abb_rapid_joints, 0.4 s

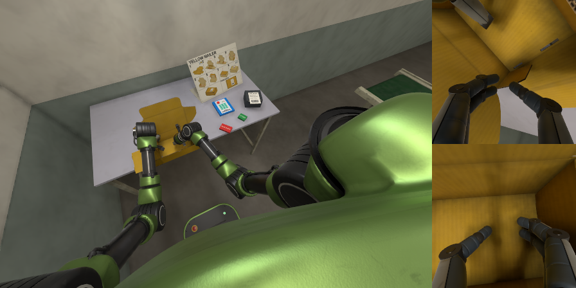R joints -16 12 86 31 -69 91, 620 -39 22, 44 -6 -90, 2 -100 8, 43, tips 0 -29 145, 12 30 147, -12 33 146. L joints -15 17 95 -23 -110 -35, 627 117 99, 55 -13 -82, -51 72 -46, 18, tips 0 17 144, 12 -16 145, -12 -18 145. Torso joints 612. Base. Camera 89 -28 821, 45 -21 -87, -42 -91 0
T_ROB_R: MoveAbsJ [-15.8,12.5,85.8,31.3,-68.9,90.6], vmax, fine, tool0;
T_ROB_R: g_MoveTo 43.2;
T_ROB_R: Set_thumb [0.0,-28.9,145.0];
T_ROB_R: Set_index [11.5,30.1,146.7];
T_ROB_R: Set_middle [-11.5,32.7,146.3];
T_ROB_L: MoveAbsJ [-15.2,16.7,94.6,-23.4,-109.9,-35.4], vmax, fine, tool0;
T_ROB_L: g_MoveTo 17.6;
T_ROB_L: Set_thumb [0.0,17.4,143.6];
T_ROB_L: Set_index [11.5,-16.4,145.4];
T_ROB_L: Set_middle [-11.5,-18.4,145.3];
Set_torso [611.7];
Set_base [0.0,0.0,0.0];

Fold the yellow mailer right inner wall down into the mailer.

T_ROB_R: MoveAbsJ [-15.7,12.7,83.6,31.4,-67.6,89.8], vmax, fine, tool0;
T_ROB_R: g_MoveTo 47.8;
T_ROB_R: Set_thumb [0.0,-35.4,147.0];
T_ROB_R: Set_index [11.5,30.1,146.5];
T_ROB_R: Set_middle [-11.5,27.3,147.2];
T_ROB_L: MoveAbsJ [-7.0,12.9,101.3,6.1,-110.5,12.8], vmax, fine, tool0;
T_ROB_L: g_MoveTo 36.9;
T_ROB_L: Set_thumb [0.0,27.9,145.7];
T_ROB_L: Set_index [11.5,-26.0,146.7];
T_ROB_L: Set_middle [-11.5,-26.3,146.4];
Set_torso [610.8];
Set_base [-0.1,0.1,0.0];
